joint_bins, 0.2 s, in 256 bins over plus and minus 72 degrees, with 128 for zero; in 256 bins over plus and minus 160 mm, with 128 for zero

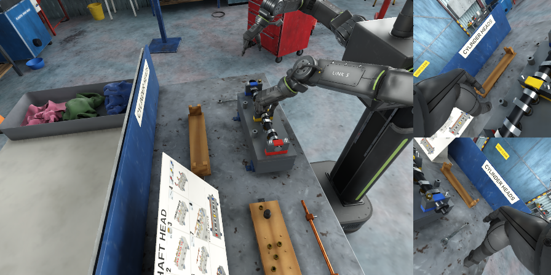R joints 142 85 -126 122 88 -66 23, 452 -329 252, 0 0 -100, 96 27 0, 57, tips 13 -9 104, 13 85 105, 5 36 62, -8 34 55, -18 33 50. L joints 132 41 -123 120 77 -49 67, 505 97 249, 5 -3 -100, -95 32 -6, 11, tips 13 -23 104, 13 -57 105, 5 -36 61, -8 -34 55, -18 -33 50. Torso joints 701. Base. Camera 710 674 773, 0 -68 -73, -99 9 -9

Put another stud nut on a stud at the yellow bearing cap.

128 128 128 128 128 128 128 180 128 128 128 128 128 128 128 128 128 128 128 128 128 128 128 123 141 127 127 121 124 125 35 128 128 128 128 128 128 128 128 128 128 128 128 128 128 128 127 128 128 128
